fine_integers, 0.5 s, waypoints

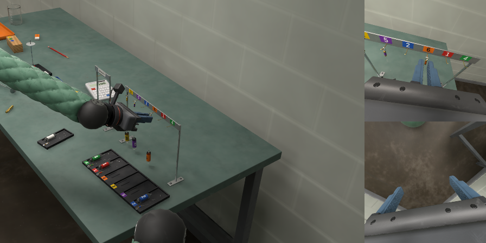R 641 23 213, 0 0 -100, 0 100 0, 110. L 571 733 201, 72 59 -38, 64 -77 1, 10. Camera 644 -521 998, 3 84 -54, 100 1 7
64117,2342,21301,-4,-31395,31,11000,57127,73326,20072,-21981,-7936,-14811,1041

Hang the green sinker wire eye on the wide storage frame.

64108,2351,21285,-1,-31405,13,11000,56310,72630,20075,-22069,-8409,-14277,1042
